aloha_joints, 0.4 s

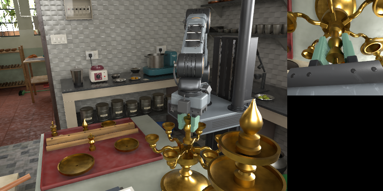R joints -52 31 86 0 63 -162, 371 404 222, 0 0 -100, -56 83 0, 29. Torso joints 569. Base. Camera 727 946 528, -34 -89 -31, -93 37 -3
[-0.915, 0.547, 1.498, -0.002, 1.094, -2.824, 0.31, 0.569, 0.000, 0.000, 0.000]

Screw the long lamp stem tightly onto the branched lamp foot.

[-0.904, 0.592, 1.482, 0.012, 1.067, -2.841, 0.01, 0.569, 0.000, 0.000, 0.000]
